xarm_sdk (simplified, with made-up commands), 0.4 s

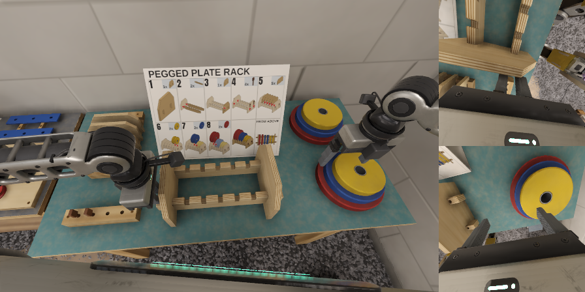R 383 -301 158, 0 0 -100, 15 -99 0, 100. L 264 173 129, 1 -6 -100, -99 -15 0, 16. Base. Head 4 56. Camera 111 5 593, 56 4 -83, 7 -100 0
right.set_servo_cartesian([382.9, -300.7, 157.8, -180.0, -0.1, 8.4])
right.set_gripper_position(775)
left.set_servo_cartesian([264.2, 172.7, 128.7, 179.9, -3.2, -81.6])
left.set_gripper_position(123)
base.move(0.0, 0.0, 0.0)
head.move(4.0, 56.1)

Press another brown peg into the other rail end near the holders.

left.set_servo_cartesian([264.3, 172.7, 106.1, 179.9, -3.1, -81.6])
left.set_gripper_position(0)
base.move(-0.1, 0.0, 0.0)
head.move(3.9, 56.0)
